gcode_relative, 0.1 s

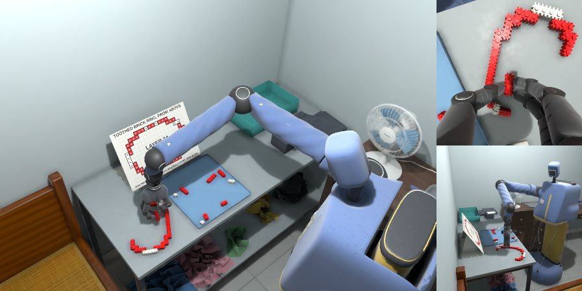R 784 173 835, 0 3 -100, 54 84 3, 16, tips 0 -20 177, 15 18 178, -15 19 178. Base. Camera -61 921 2320, 41 -59 -69, -80 -60 3

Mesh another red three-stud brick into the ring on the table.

G91 G1 X4.9 Y24.4 Z-0.4 A0.1 B0.1 C-1.7 S0.9
